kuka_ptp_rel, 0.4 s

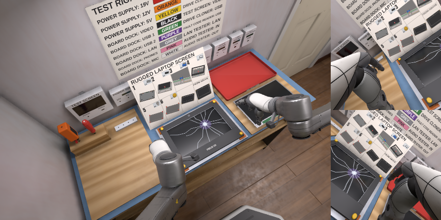R joints 53 54 -52 136 38 -93 76, 580 -151 977, 8 1 -100, 99 10 8, 74, tips 9 -10 133, 17 112 134, 6 47 80, -11 43 72. L joints -54 146 37 127 47 -38 105, 587 256 985, 0 0 -100, -100 -1 0, 73, tips 9 10 133, 17 -112 134, 6 -47 81, -10 -44 71. Torso joints 679. Base. Camera 335 300 1726, 51 -17 -85, -46 -88 -10

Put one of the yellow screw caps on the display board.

R: PTP_REL {A1 -0.79, A2 -0.30, A3 0.22, A4 0.24, A5 2.41, A6 -3.26, A7 3.40}
R: GRIP(73.5)
L: GRIP(73.7)
